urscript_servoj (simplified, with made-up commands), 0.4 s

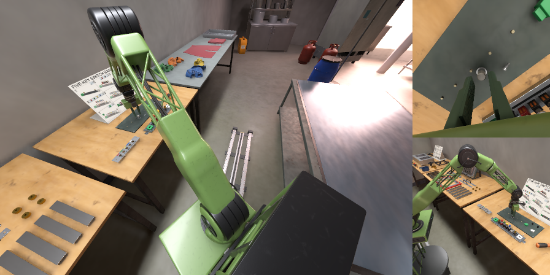R joints 2 46 90 0 44 -2, 944 -35 37, 1 0 -100, 0 -100 0, 26. Torso joints 556. Base. Camera -2 141 676, 50 -46 -74, -68 -74 0
servoj([0.0396, 0.8096, 1.5670, 0.0024, 0.7594, -0.0389])
rq_move(192)
set_torso([0.556])
set_base([0.000, 0.000, 0.0000])

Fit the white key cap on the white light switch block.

servoj([0.0396, 0.8287, 1.5761, 0.0027, 0.7310, -0.0387])
